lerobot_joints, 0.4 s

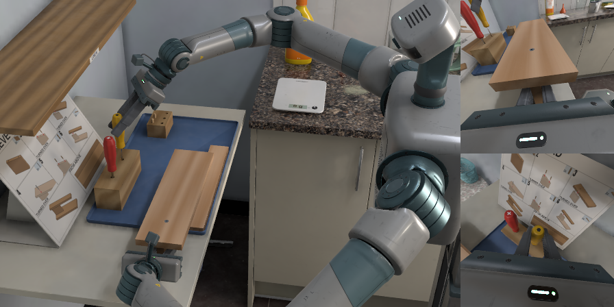R joints 93 40 -93 87 -102 47 21, 828 -166 179, 58 37 -72, 53 -85 0, 27. L joints 49 46 -60 93 -57 52 -71, 609 103 30, 3 -91 -41, -100 -4 0, 18. Torso joints 739. Base. Camera 201 1258 1136, 17 -81 -56, -98 -21 0
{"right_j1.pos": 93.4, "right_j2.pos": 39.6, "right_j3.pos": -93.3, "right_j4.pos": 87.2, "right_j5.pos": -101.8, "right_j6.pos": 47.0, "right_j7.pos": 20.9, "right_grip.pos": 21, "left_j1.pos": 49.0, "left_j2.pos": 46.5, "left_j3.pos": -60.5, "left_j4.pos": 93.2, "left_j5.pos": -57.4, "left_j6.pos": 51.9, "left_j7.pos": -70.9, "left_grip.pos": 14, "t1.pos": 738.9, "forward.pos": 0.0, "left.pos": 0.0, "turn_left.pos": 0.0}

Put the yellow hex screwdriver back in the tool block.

{"right_j1.pos": 91.9, "right_j2.pos": 39.6, "right_j3.pos": -93.6, "right_j4.pos": 87.0, "right_j5.pos": -103.0, "right_j6.pos": 45.7, "right_j7.pos": 21.2, "right_grip.pos": 43, "left_j1.pos": 49.3, "left_j2.pos": 46.5, "left_j3.pos": -60.8, "left_j4.pos": 93.3, "left_j5.pos": -58.0, "left_j6.pos": 51.7, "left_j7.pos": -70.3, "left_grip.pos": 0, "t1.pos": 738.8, "forward.pos": 0.0, "left.pos": 0.2, "turn_left.pos": 0.0}
